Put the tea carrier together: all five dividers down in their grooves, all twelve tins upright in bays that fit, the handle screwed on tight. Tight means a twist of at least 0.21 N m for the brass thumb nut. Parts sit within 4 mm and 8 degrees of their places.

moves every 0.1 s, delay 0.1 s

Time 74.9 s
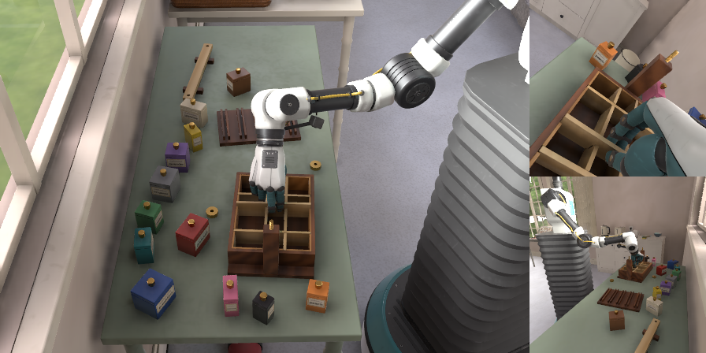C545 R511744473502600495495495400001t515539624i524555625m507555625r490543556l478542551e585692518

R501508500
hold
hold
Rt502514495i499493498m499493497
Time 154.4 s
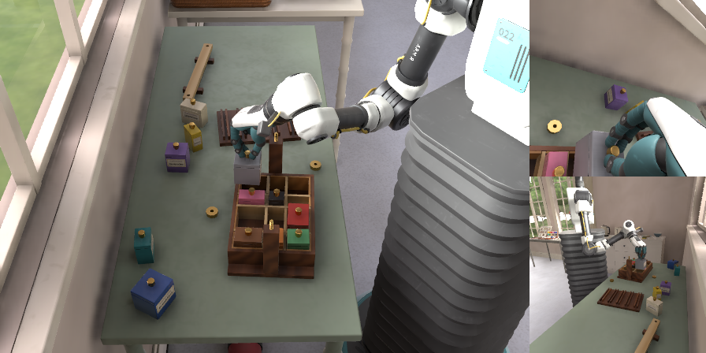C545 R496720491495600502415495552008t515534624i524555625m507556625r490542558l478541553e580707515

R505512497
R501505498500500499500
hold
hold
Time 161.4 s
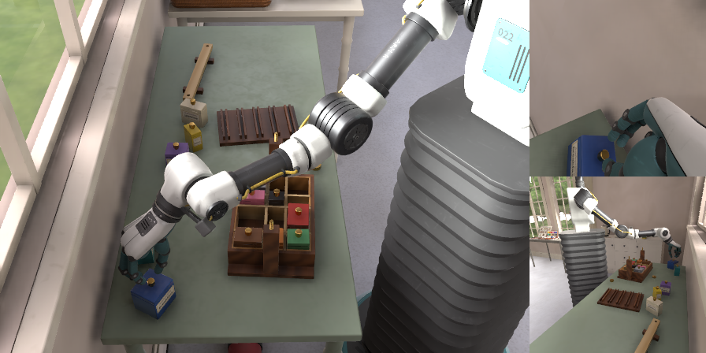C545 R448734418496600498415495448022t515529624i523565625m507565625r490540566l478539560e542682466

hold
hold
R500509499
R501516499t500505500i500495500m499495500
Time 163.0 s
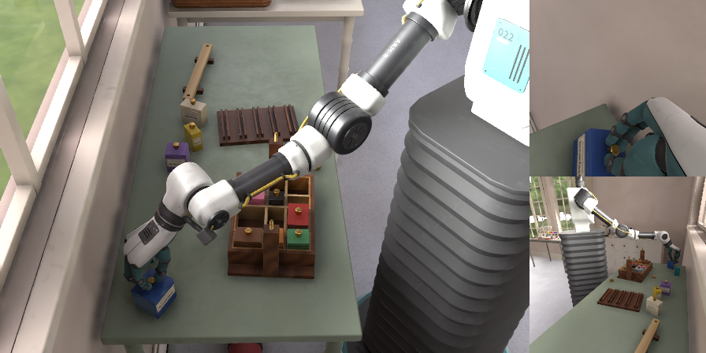C545 R448740419496600498415496448008t515535624i524557625m506557625r490540563l479539557e542681466

R507459504500496500500r500500497l500500498
R514452511500493500500l501501498
R522455520500491500500
R530464528500490499500r500501498l500501498
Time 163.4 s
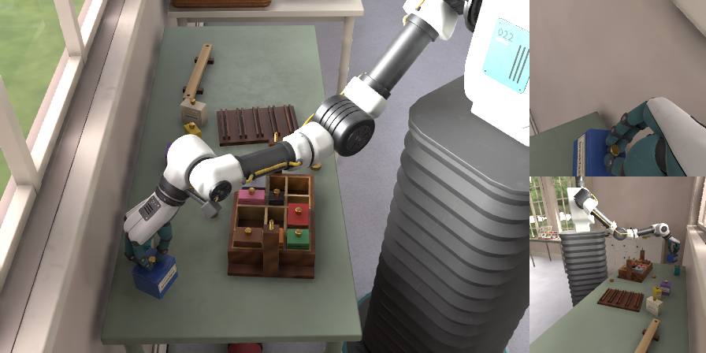C545 R452723422496600497418495443008t515535624i524557626m507557625r490540559l479540554e544685469

R536473533501490499500
R540482537501489499500
R542490537500489499500r499502499l500501499
R543496539500489499500
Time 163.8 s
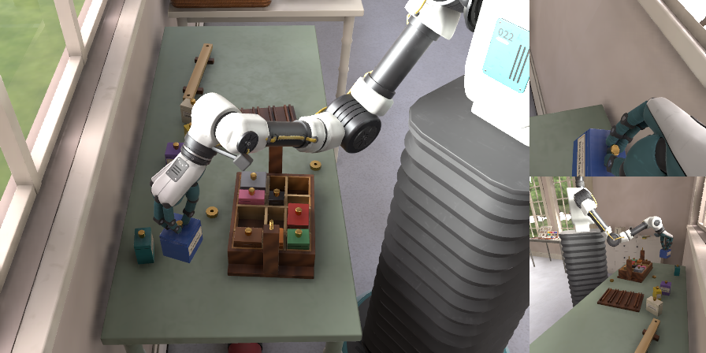C545 R466713435496600497426495432008t515535624i524557626m507557625r490541558l479541552e550695482

R543500539500490499500
R542502539501490499500
R542502538501490499500
R541508536500490499500
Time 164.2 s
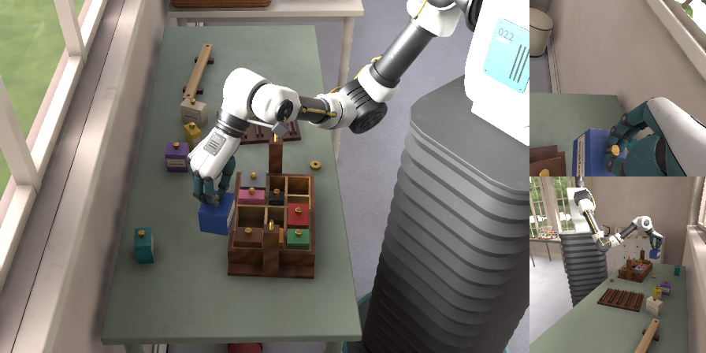C545 R482712451496600497436495423008t515535624i524557626m507557625r490542557l478542552e558701506

R539518533500490499500
R531527525500492498500
R518531513
R506526503
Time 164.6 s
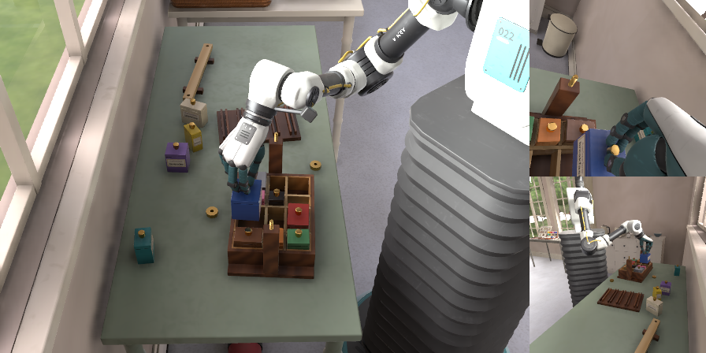C545 R496719464497600497445496416008t515535624i524557626m507557625r490542557l478542552e565697534

hold
R499505498
hold
hold
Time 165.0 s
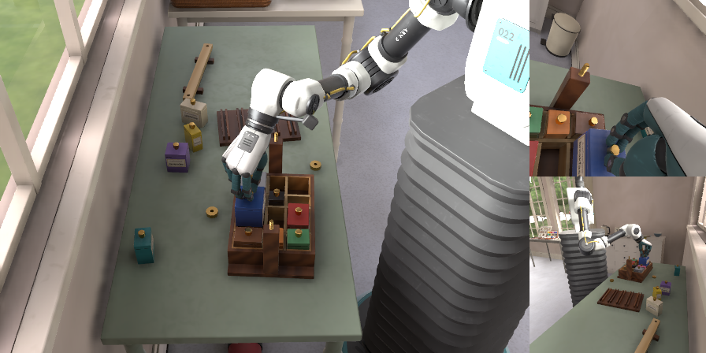C545 R497724464498600496446496416008t515535624i524557626m507557625r490542557l478542552e568697536

R500503499499498501500
R500505499498497502500
R500507499498497502500
R500508498
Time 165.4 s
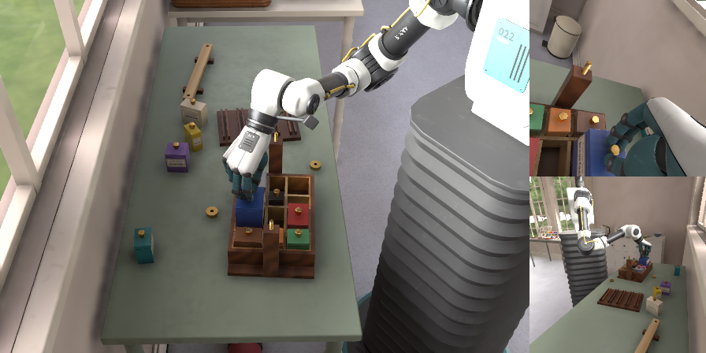C545 R497725465497600495448494415008t515535624i524557626m507557625r490542557l478542552e568696538

R500509498
R500508498
R500505498
R500503498
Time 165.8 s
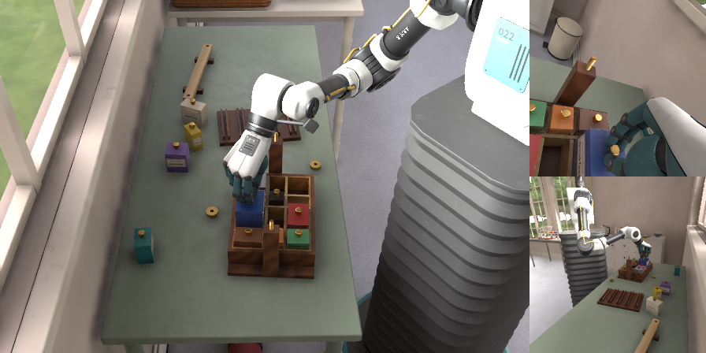C545 R497727465496600494449493414008t515535624i524557626m507557625r490542557l478542552e570696538

hold
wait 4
R500500497
hold
hold
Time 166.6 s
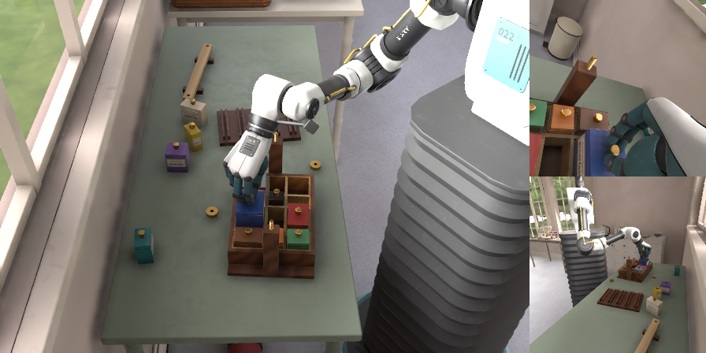C545 R497727464496600494449493415008t515535624i524557626m507557625r490542557l478542552e570697538

hold
R499508498
R499514498
R500519498
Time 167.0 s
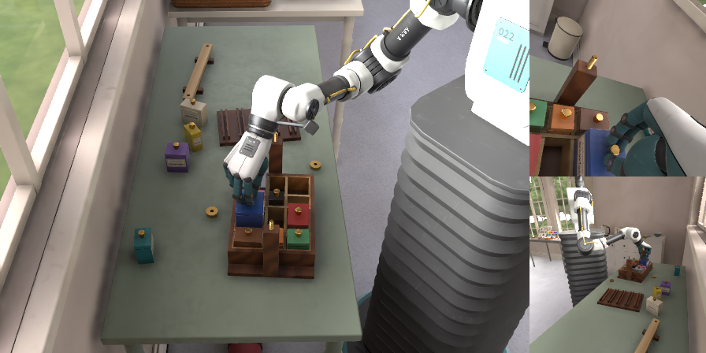C545 R497728464496600494449493415008t515535624i524557626m507557625r490542557l478542552e570697537

R500519497
R500517498
R500513498
R500509499
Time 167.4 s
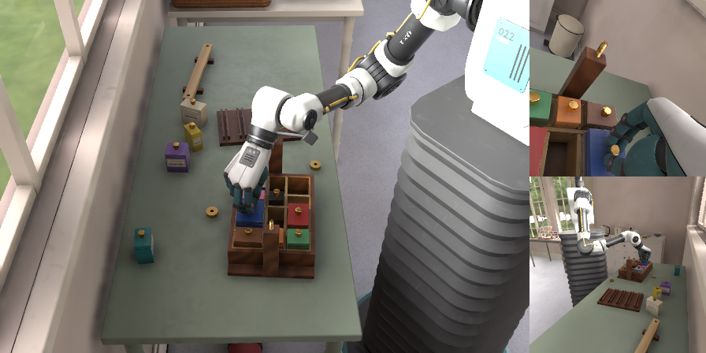C545 R497735464496600494449493414008t515535624i524557626m507557625r490542557l478542552e573699534

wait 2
R500501498
hold
Rt500503499i500498499m500498499
Rt500501500i500500501m500499500
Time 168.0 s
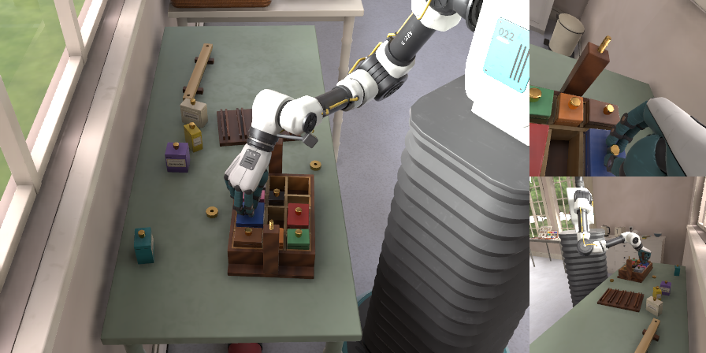C545 R497737464496600494449493414008t515535624i524557626m507557625r490542557l478542552e574700534

Rt500498500i500502500m500502500
Rt500496500i500504500m500505500
Rt500494500i500508499m500508500r500500502l500499502
Rm500506500l500498503
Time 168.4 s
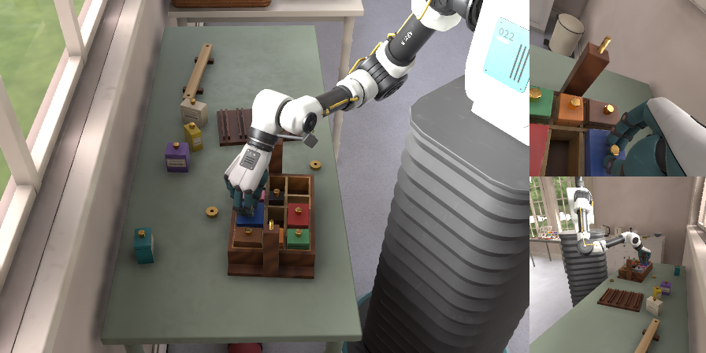C545 R497736464496600494449493415014t515532624i524560626m507561625r490542557l478542552e574700534

Rt500498500i500503500r501497504l500499502
Rr500497504l501498503
Rr500498504l501498503
hold
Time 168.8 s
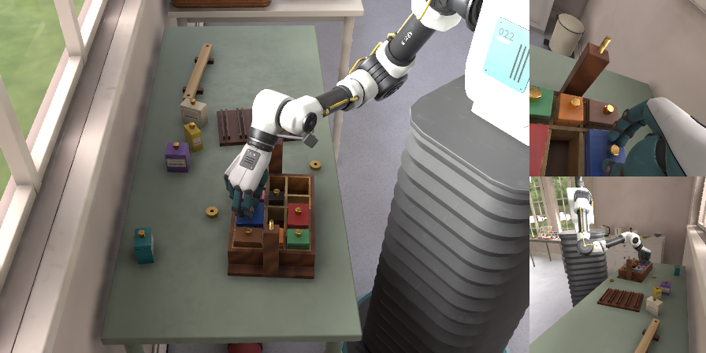C545 R497736464496600494449493415022t515529624i524565626m507565625r490539562l478539555e574700534

Rr500500502l500500502
Rr500500502
R499497498
R499487498r500501501l501500501
R488482495501499501500r500501501
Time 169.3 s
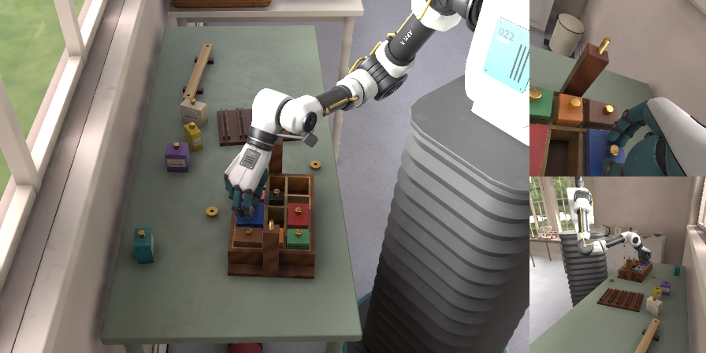C545 R497735464496600494449493415022t515529624i524565626m507565625r490539565l478538558e574700534

R471484491502498502500l500501501
R455491486503497503500
R446496483503497504500
R444500483504496505500
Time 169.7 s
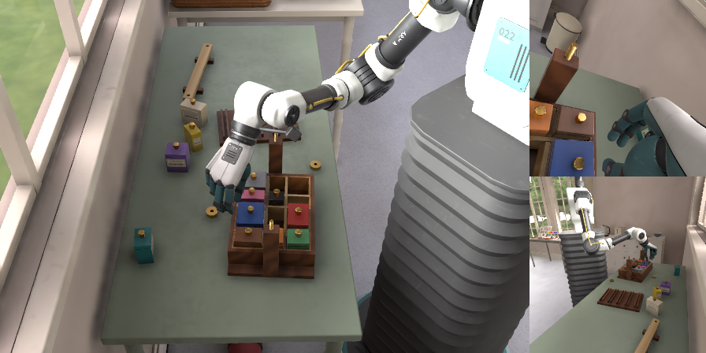C545 R487730462494600496451493413022t515529624i524565626m507565625r490540566l479539559e565699529

R444501484504496506500
R444501484504496506500
R444500484504496506500
R444500484504496506500
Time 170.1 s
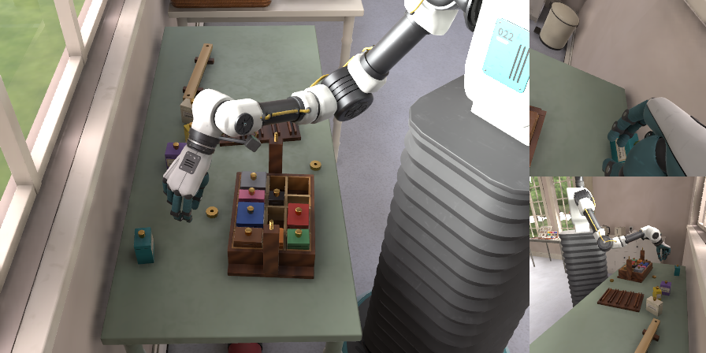C545 R465730456488599500456495410022t515529624i524565626m507565625r490540566l478539559e551697511

R444501484503496506500
R451505486503497506500
R466512490
R482514495
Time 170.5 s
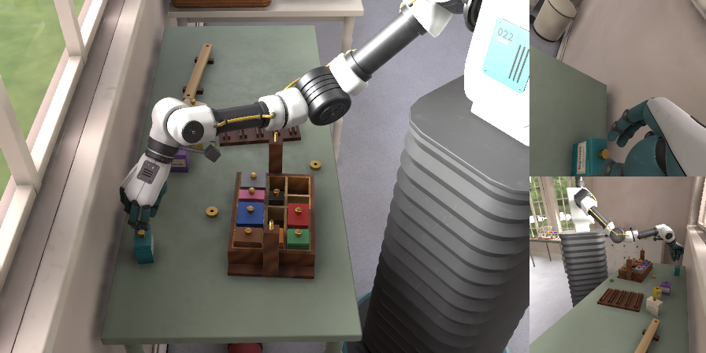C545 R442730450480598504462496408022t515529624i524565626m507565625r490540566l478539559e536686494

R494510498
hold
hold
R500501499
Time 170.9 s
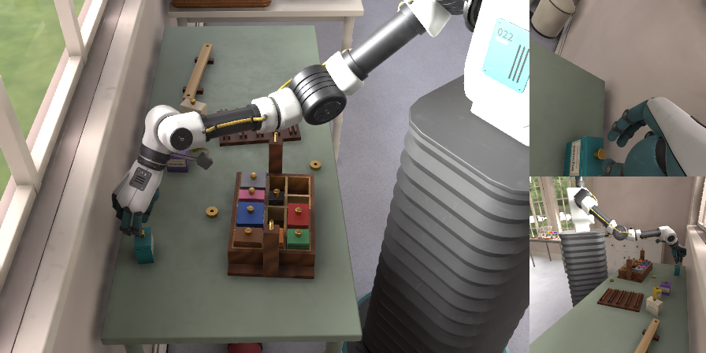C545 R439733449479598504461496408022t515529624i524565626m507565625r490540566l478539559e533682490

R500503499
R500509499
R500517499500501500500t500504500i500494500m500495500
R500519499
